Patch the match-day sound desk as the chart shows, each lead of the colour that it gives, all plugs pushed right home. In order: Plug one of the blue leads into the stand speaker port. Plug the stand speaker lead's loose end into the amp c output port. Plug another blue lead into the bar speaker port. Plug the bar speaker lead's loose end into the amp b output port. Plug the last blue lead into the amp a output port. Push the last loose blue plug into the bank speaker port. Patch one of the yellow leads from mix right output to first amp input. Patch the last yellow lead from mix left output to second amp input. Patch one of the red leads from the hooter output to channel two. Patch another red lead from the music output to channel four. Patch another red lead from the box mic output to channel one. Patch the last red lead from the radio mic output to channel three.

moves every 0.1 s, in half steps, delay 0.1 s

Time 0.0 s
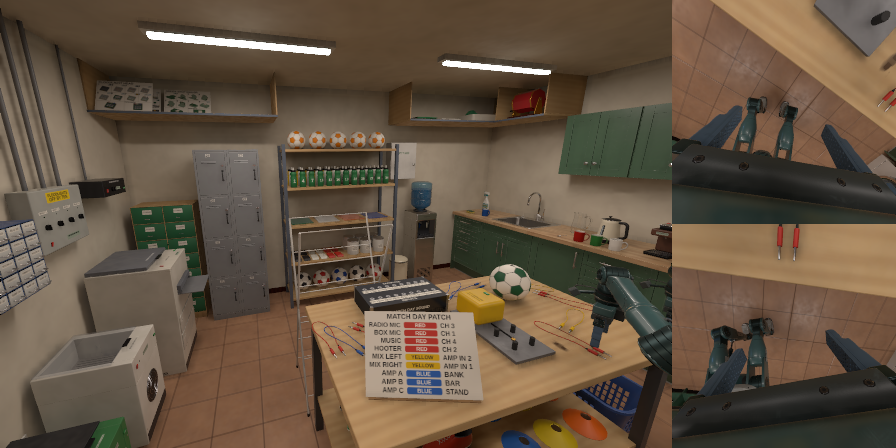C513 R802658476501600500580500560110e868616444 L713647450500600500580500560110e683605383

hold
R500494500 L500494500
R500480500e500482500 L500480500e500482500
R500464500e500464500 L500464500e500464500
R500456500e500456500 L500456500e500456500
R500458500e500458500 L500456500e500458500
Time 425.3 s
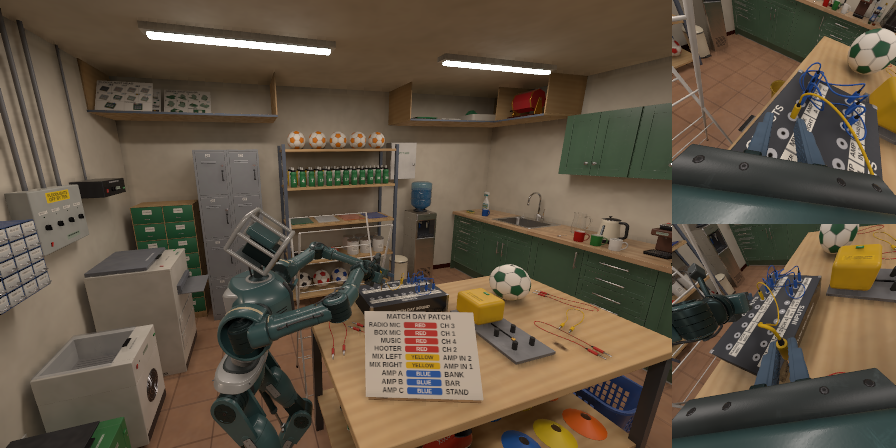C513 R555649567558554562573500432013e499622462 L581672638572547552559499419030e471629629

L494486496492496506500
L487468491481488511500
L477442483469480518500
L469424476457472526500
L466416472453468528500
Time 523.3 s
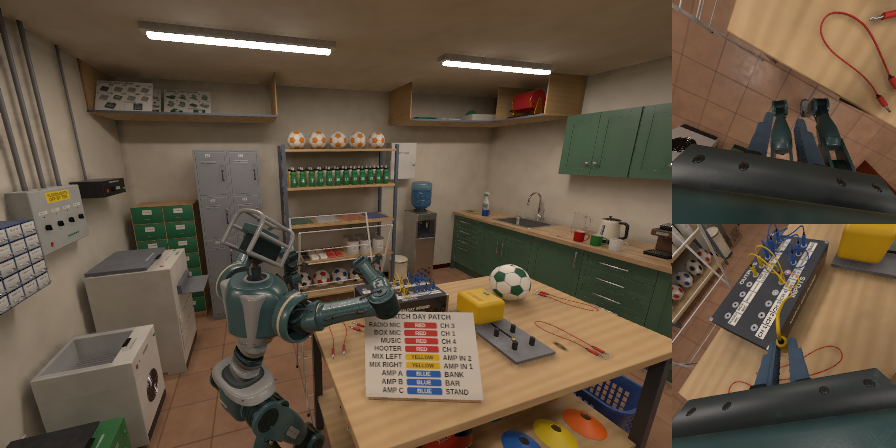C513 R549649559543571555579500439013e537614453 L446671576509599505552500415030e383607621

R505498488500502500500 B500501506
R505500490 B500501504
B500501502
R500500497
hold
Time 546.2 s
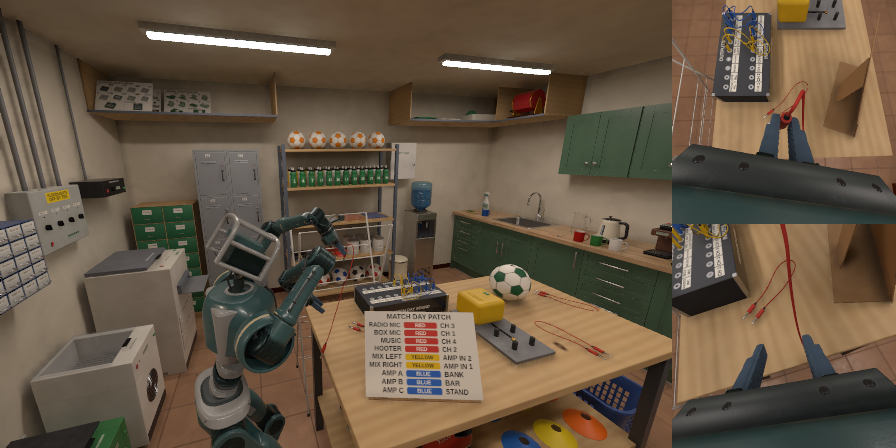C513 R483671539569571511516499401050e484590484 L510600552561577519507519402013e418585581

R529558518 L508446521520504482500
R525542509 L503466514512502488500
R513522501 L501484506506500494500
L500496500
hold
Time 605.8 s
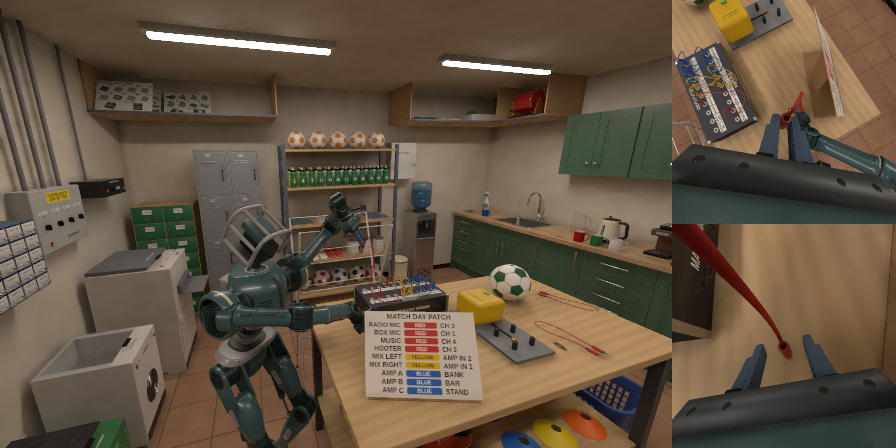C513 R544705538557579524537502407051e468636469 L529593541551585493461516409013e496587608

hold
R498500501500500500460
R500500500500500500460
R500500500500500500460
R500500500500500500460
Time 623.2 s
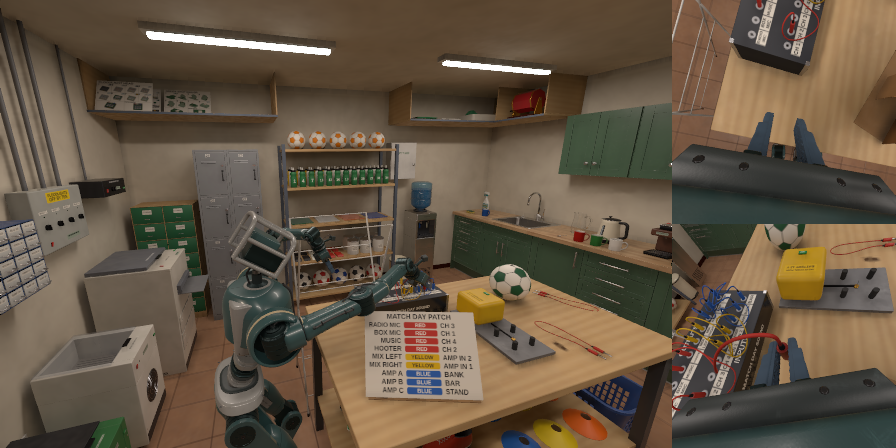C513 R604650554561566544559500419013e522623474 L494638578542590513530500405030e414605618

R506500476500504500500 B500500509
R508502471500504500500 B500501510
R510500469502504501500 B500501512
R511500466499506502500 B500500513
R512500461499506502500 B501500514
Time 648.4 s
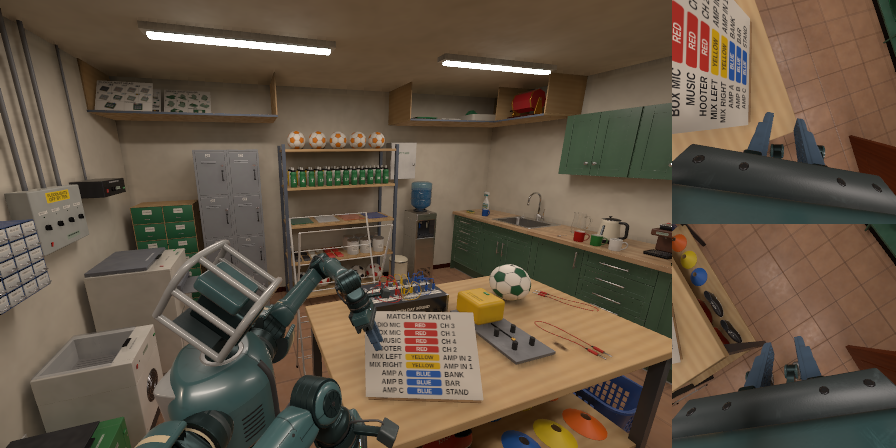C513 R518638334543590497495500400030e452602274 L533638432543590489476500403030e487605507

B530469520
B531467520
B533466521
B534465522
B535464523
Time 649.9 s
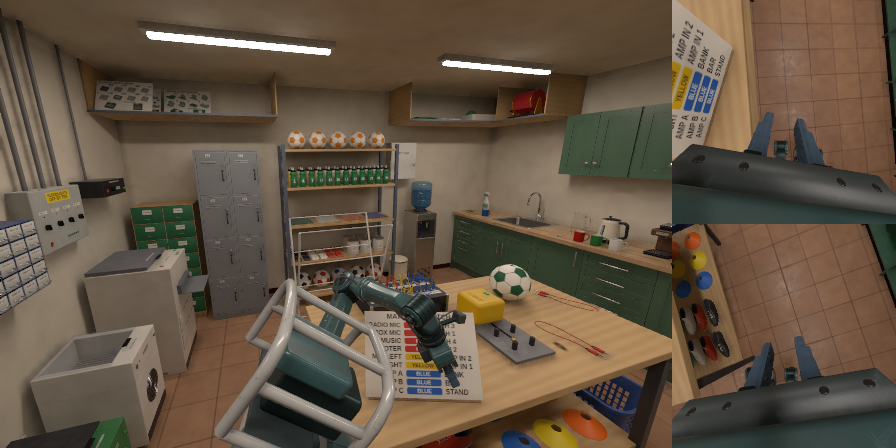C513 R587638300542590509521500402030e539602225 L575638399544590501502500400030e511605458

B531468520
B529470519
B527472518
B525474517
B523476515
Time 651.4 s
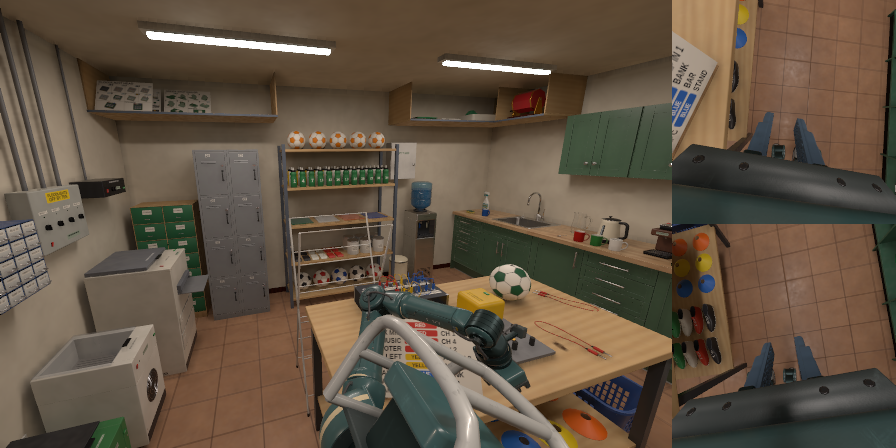C513 R626638289541590515534500406030e585602209 L601638385543590507516500401030e528605437

hold
hold
hold
B504500501
B510500502
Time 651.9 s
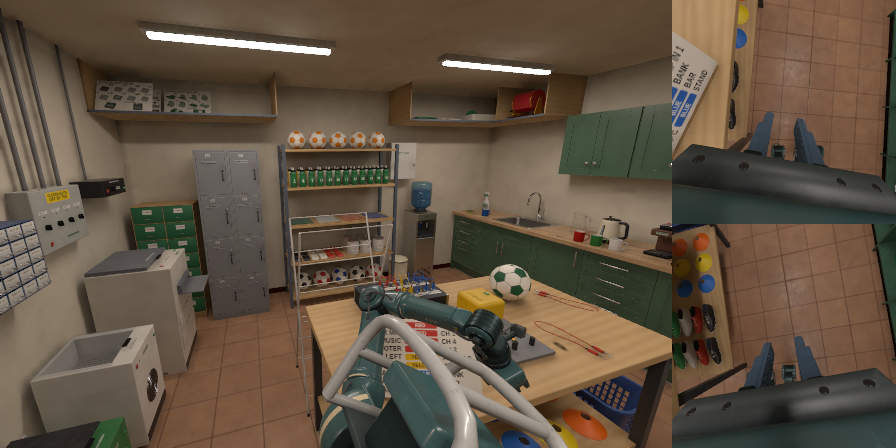C513 R625638289541590514534500406030e586602209 L601638386543590507516500401030e529605437

B516500503
B521500504
B527500506
B532500507
B537500508
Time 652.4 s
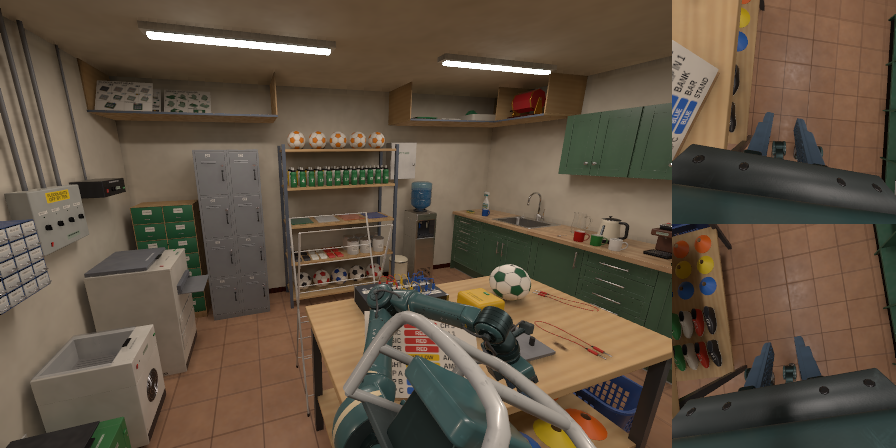C513 R636638294541590515536500407030e600602214 L610638390543590508517500401030e539605441

B541501509
B546501510
B550501510
B554500511
B558500512
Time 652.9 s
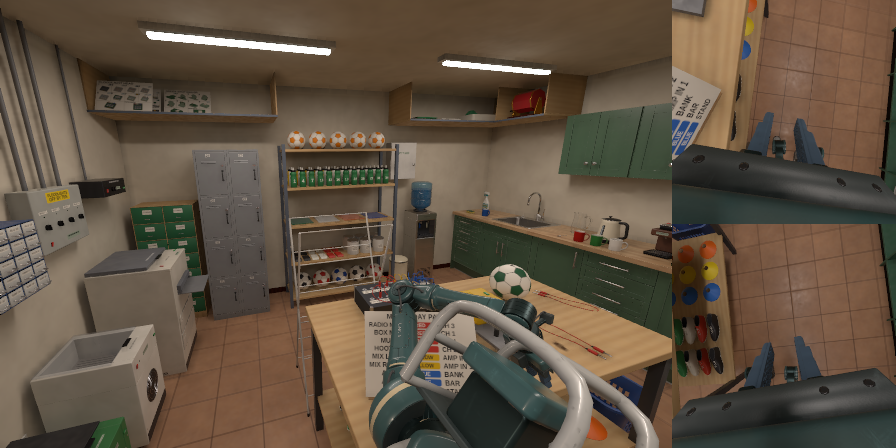C513 R661638306540590517539500408030e629602225 L631638400543590509521500402030e559605449

B561501513
B563501514
B566501514
B568501514
B570501515
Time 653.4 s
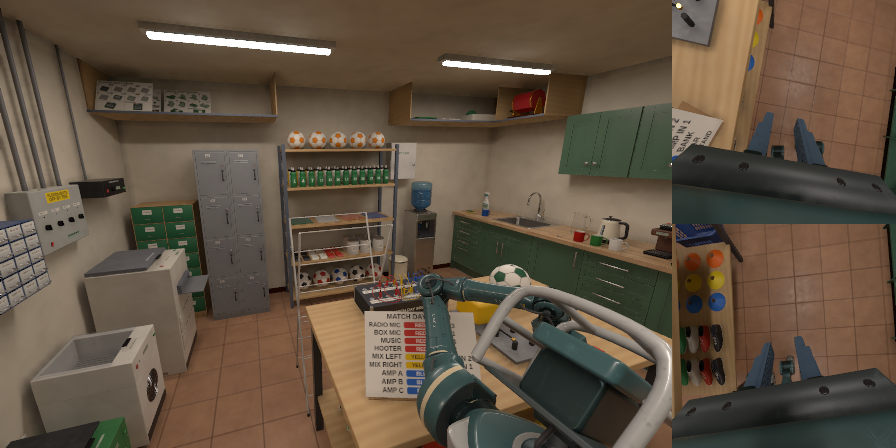C513 R695638323539590519544500410030e668602241 L660638416542590511526500403030e586605461

B572501515
B572501515
B573501515
B572501516
B572501516
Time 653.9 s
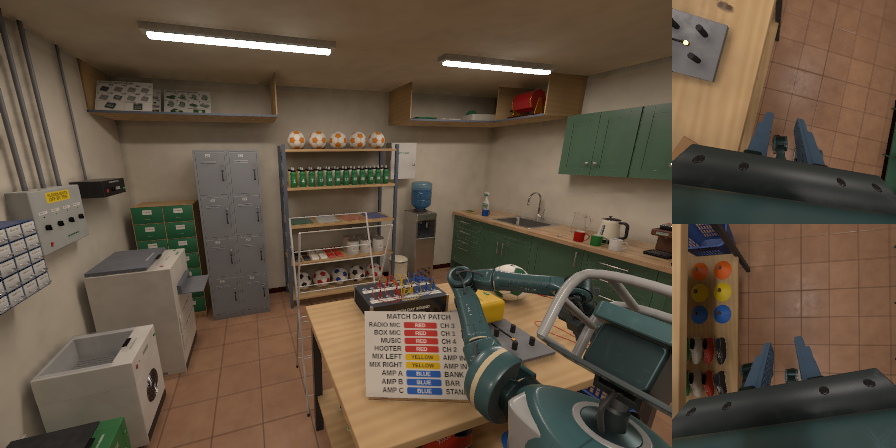C513 R733638345538590521549500413030e710602261 L693638436542590514531500405030e616605477

B571501515
B570501514
B568501514
B565501514
B562501513
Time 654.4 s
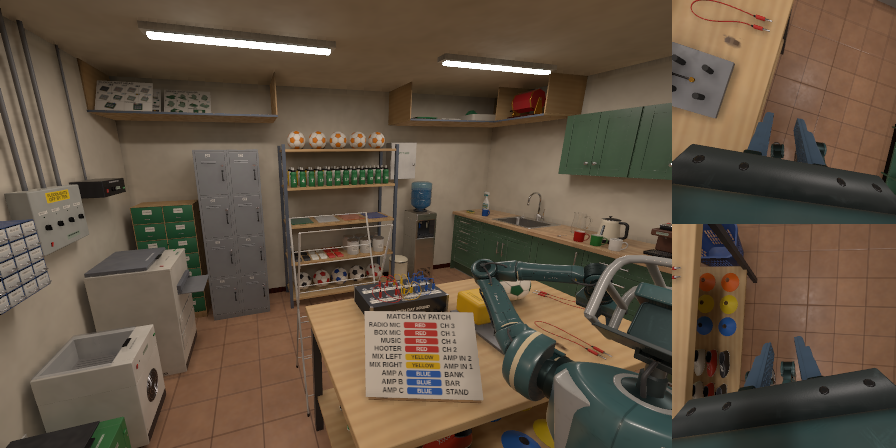C513 R768638368536590523554500416030e750602283 L723639457541590516537500407030e643605493

B559501513
B557501512
B553501511
B549500510
B544500510
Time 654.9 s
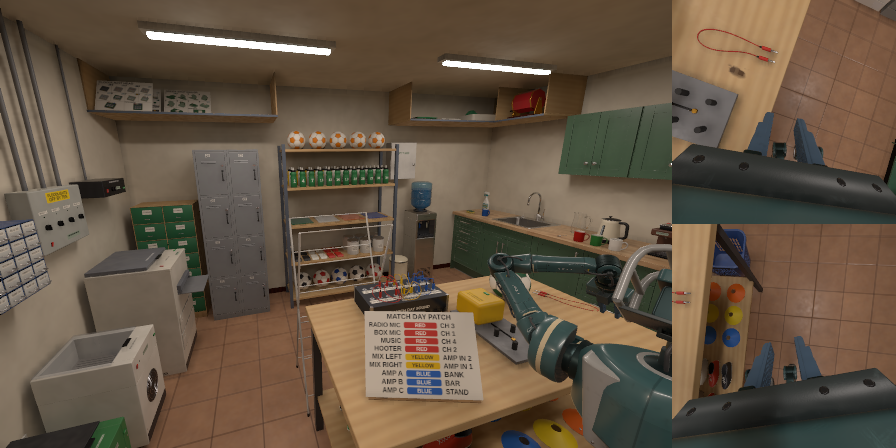C513 R795638389535590525558500418030e780602302 L746639475540590518541500409030e664605507

B539500509
B534500507
B529500506
B524501505
B519501504
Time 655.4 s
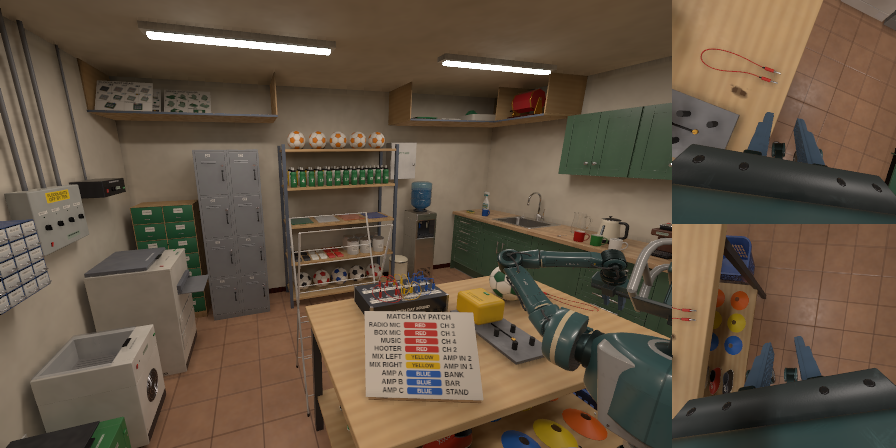C513 R812638402535590526560500420030e798602315 L760639487539590519544500410030e676605516

B514500503
B508499502
hold
hold
hold
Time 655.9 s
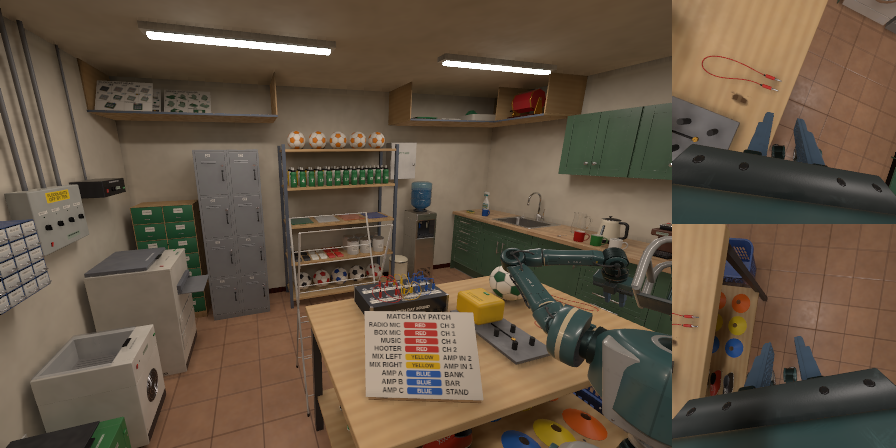C513 R816638406534590526561500421030e802602317 L764638490539590520545500410030e679605518

hold
hold
L502510508491492499503
L503524518479484499500
L506542535463472498500
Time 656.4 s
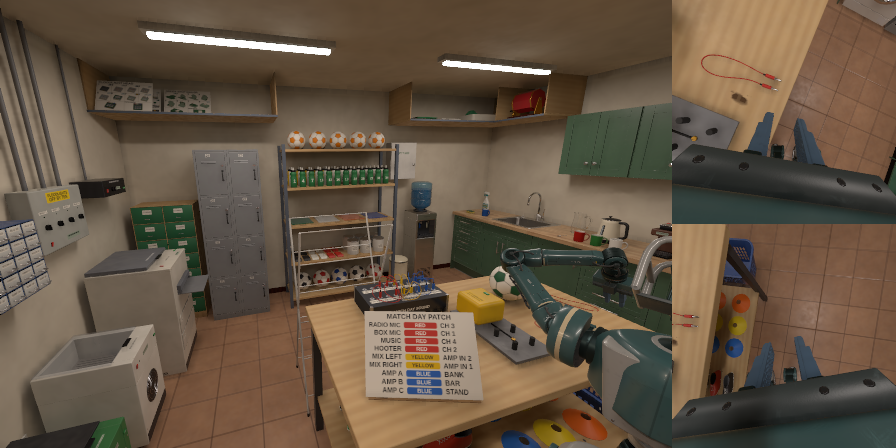C513 R816638406534590526561500421030e802602317 L764640491539591517548496413033e678607519

L510556544452462498500
L510564551445456501500
L510566551443456504500
L509564553444454510500
L509564553444454514500
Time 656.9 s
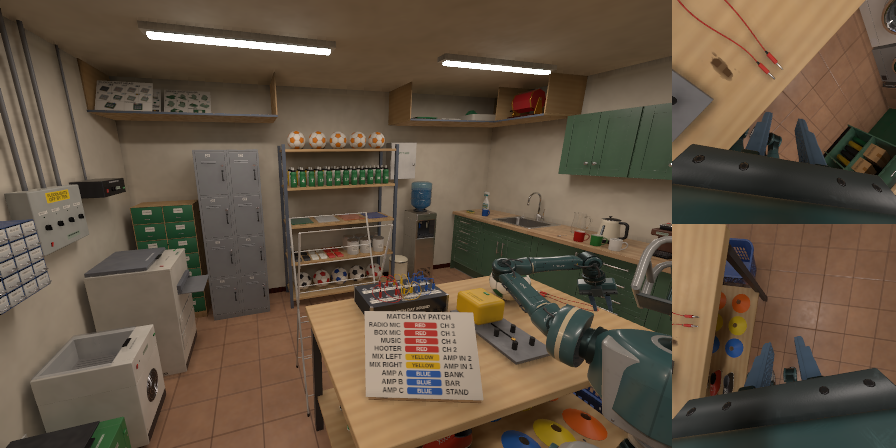C513 R816638406534590526561500421030e802602317 L766656504536592486576462448033e673621523

L511566554442454520500e515524507
L512568557442454525500e529520506
L510564556445456527500
L507560552450460530500
L510558549454464532500
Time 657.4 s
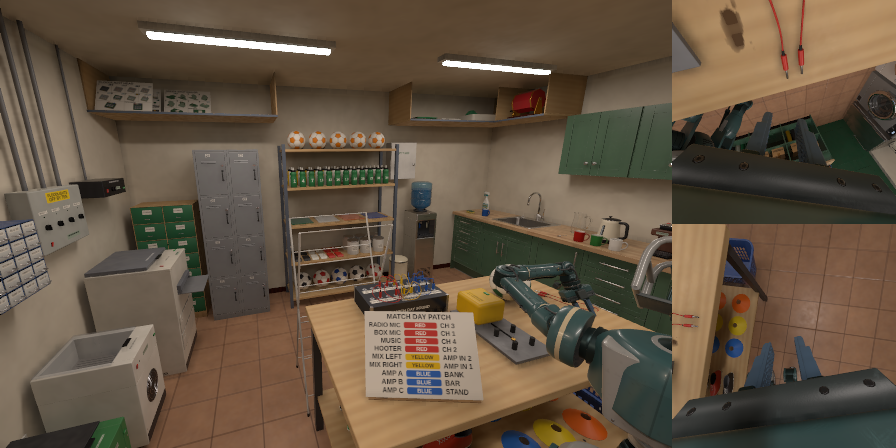C513 R816638406534590526561500421030e802602317 L769674519530582452595470507033e682628525

L513558543458470533500
L518566539467476526500
L524570534479484518500
L523560524490492508500
L518544513
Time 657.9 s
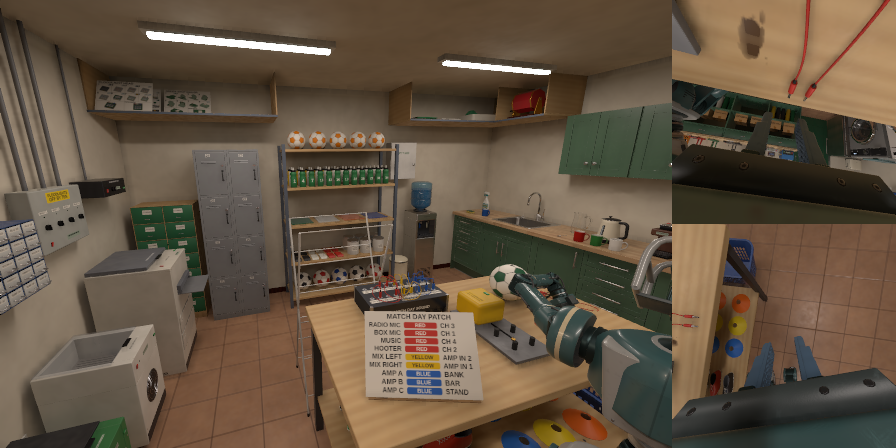C513 R816638406535590526561500421030e802602317 L774692530524571433594500534033e702639523

L507522507
L502506504
hold
hold
hold
L505508489
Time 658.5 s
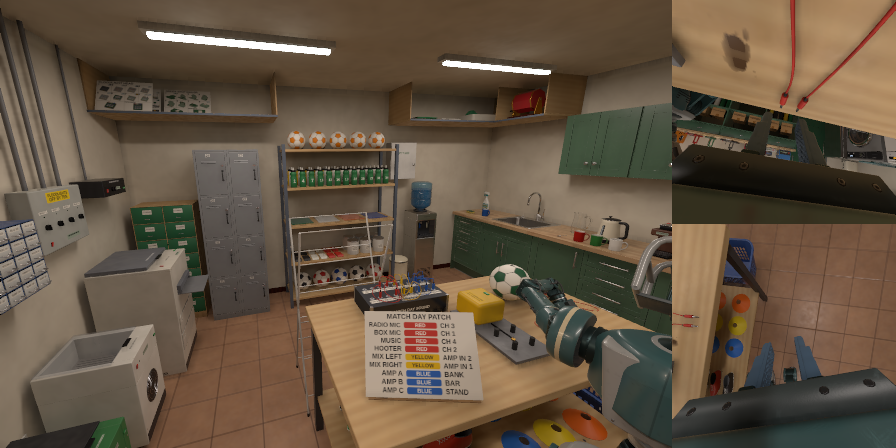C513 R816638406534590526561500421030e802602317 L776696531524570433594500534033e705641522

L509518475
L512530463e496496502
L517536454502500501500e497500501
L518536452
L516536456500498500500
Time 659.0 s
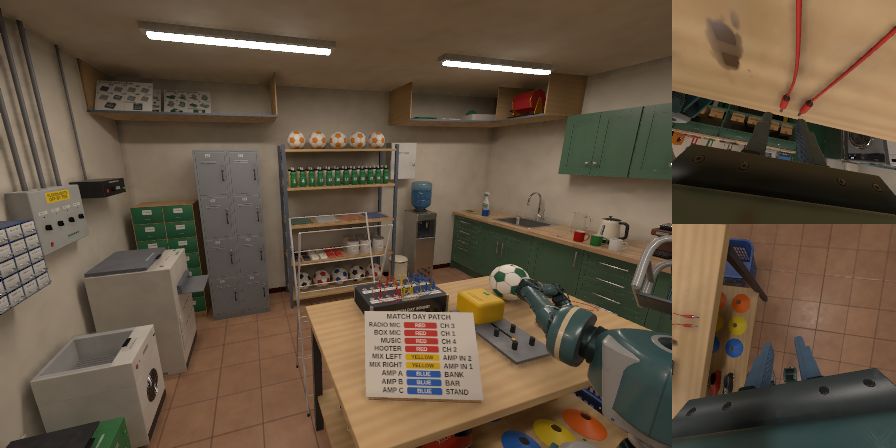C513 R816638406534590526561500421030e802602317 L779703522524571434594500534033e703642523

L511532467
L507530478
L505526489
L503524495
L501518498
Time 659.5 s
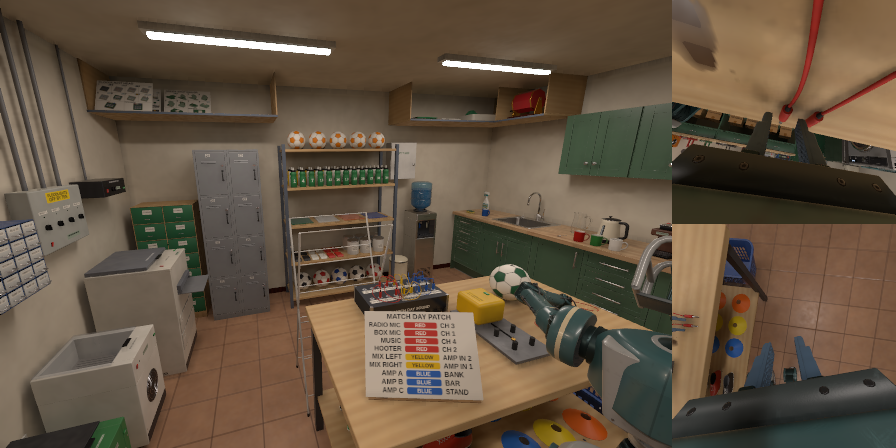C513 R816638406534590526561500421030e802602317 L781711515524571434594500535033e704646522

L500512500
hold
hold
hold
L500506500502500501467
hold
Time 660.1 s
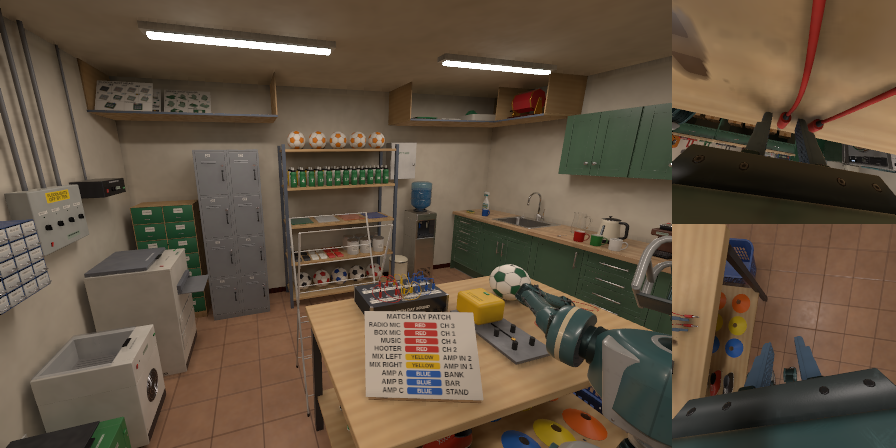C513 R816638406535590526561500421030e802602317 L782713515525571434594500535033e705646522

hold
hold
hold
hold
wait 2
L498500496
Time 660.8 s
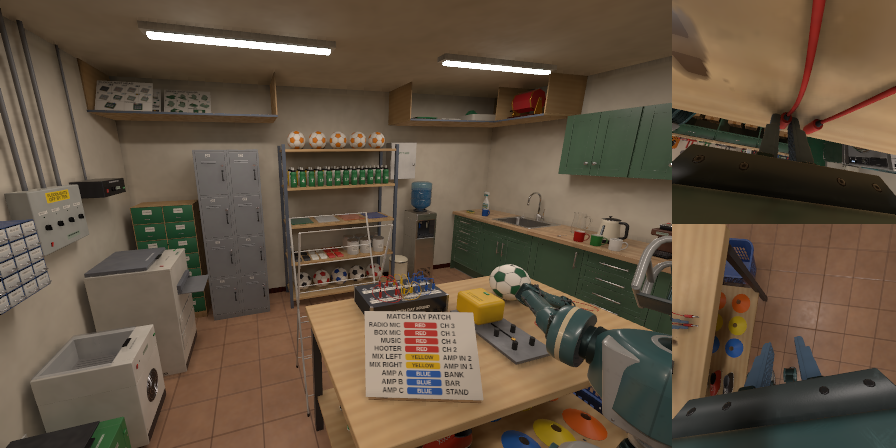C513 R816638406534590526561500421030e802602317 L782713515525571434594500535013e705646522

L498492496
L495476497
L493458496
L493446496504502498500
R499500502500500500520e500500500 L493436496509506494500e474458507
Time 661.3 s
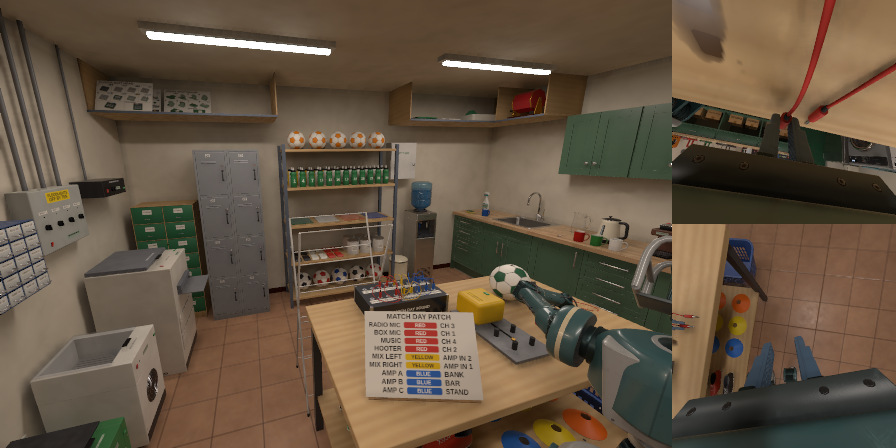C513 R816638406534590526561500421030e802602317 L780705514525572435594499534013e700641524

R493506515500496500500 L494424498517512487500e468448506
R485512531503492499500 L494412501526518481500
R470522559506484499500 L497402505537526476500
R459530583507478497500 L498396506546532472500
R456534593508476495500e516482569 L500394507550534473500
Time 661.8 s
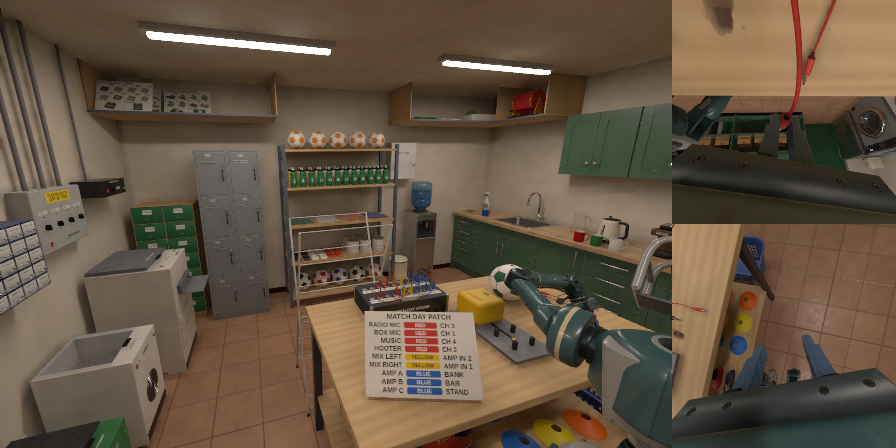C513 R810643418532589532569501428050e805600326 L779680515529583453596473511013e690627524

R454536596509476496500e514484572 L500390507552536474500
R452536599511474497500e514490580 L499394509552538478500
R449538603510472495500 L499398509553538484500
R451538601510474495500 L499394509552538488500e499446483
R452536600510476495500 L499388509556540490500e501442479
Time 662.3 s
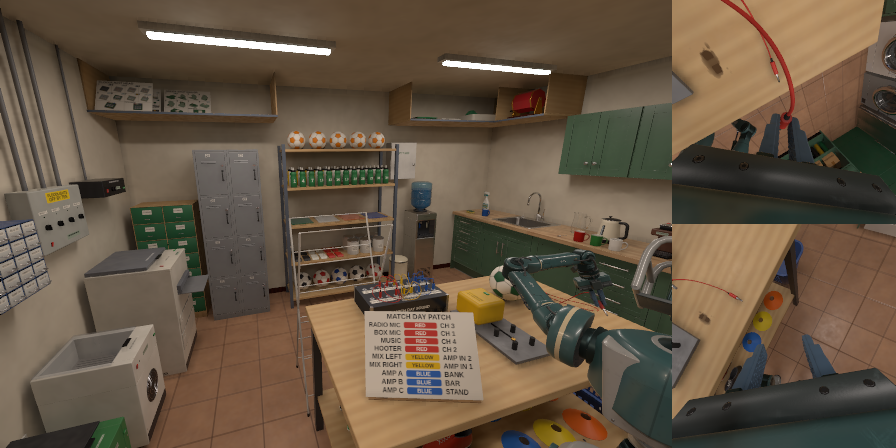C513 R796654446526585547585503447050e808597349 L779650517535593487583462460013e685613521

R453534598511476493500 L497386508558542494500e505444477
R454534596511476493500 L497388508558540498500e510446473
R452536602513474491500 L496384510554534504500e512444470
R450538606513474491500 L493384507551528506500e514444466
R453542601511480493500 L491388506545522507500e512446465
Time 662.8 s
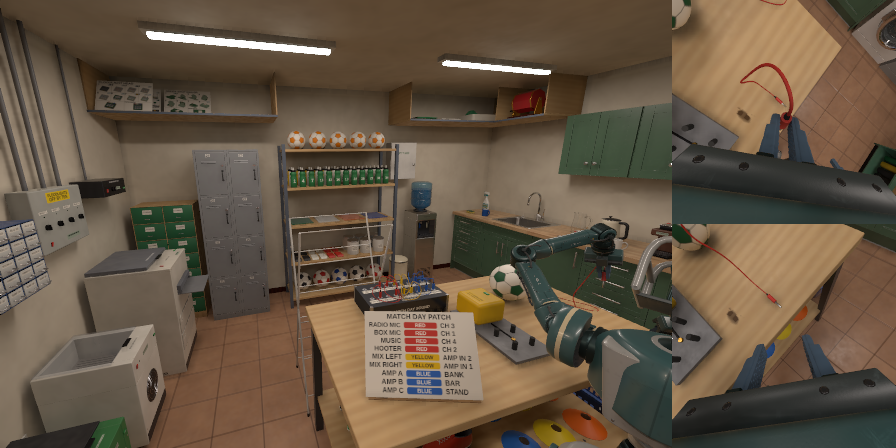C513 R782664473518578560595501469050e806601375 L777618519537590523561495421013e688598514

R464546591509486494500 L491396506538514507500e513450464
R482556581507492497500 L492406505532508506500
R496566571 L492422505526504504500
R504556550 L495444504517500503500
R508538529 L498466503511500502500
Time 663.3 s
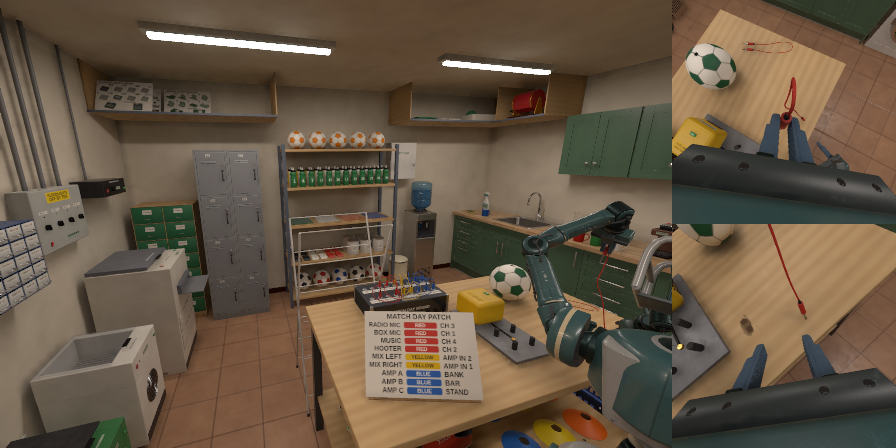C513 R777679494516575565597500476050e801613394 L775594521535583544555520419013e691587505

R506518513 L500484500
hold
hold
R503500499
hold
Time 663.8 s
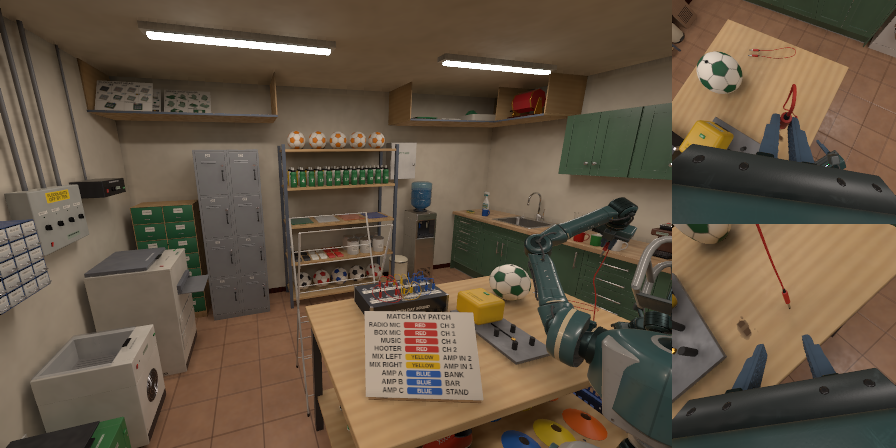C513 R777681495516574565597500476050e801615396 L775592521535582546554522419013e692586504

hold
hold
hold
hold
hold
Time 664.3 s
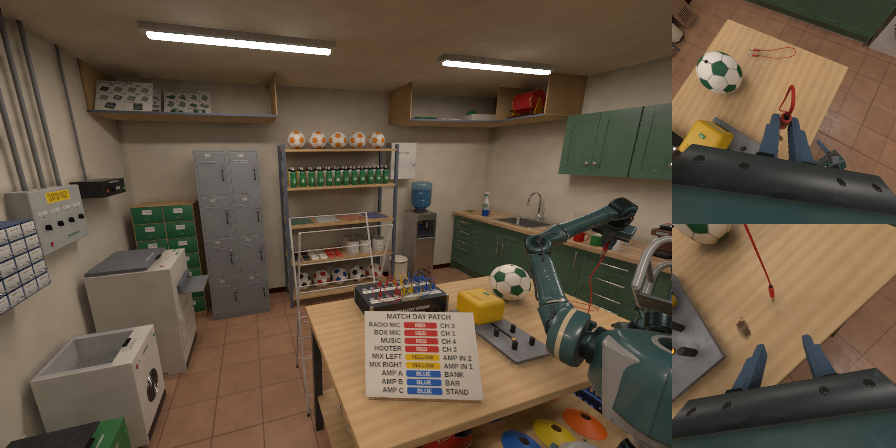C513 R778681495516574565597500476050e801615396 L775592521535582546555522419013e692586504

hold
hold
hold
hold
hold
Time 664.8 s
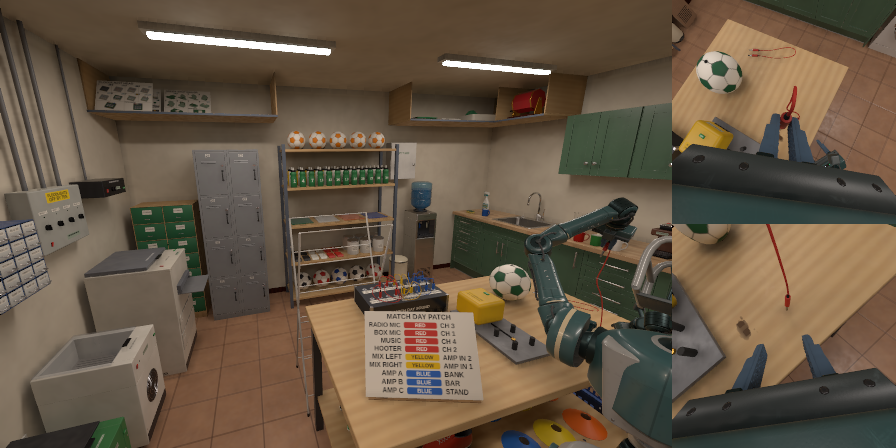C513 R778681495516574565597500476050e801615396 L775593521535582546555522419013e692586504

hold
hold
hold
hold
hold
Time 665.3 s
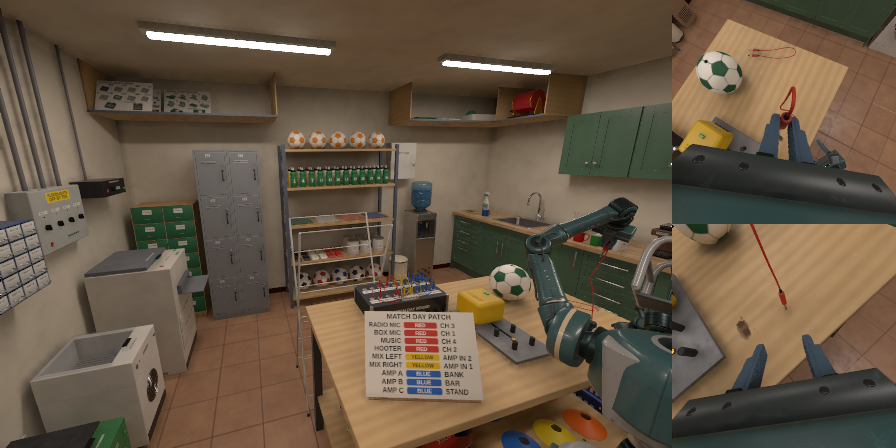C513 R778681495516574565597500476050e801615396 L775593521535582546555522419013e692586504

hold
hold
hold
hold
hold
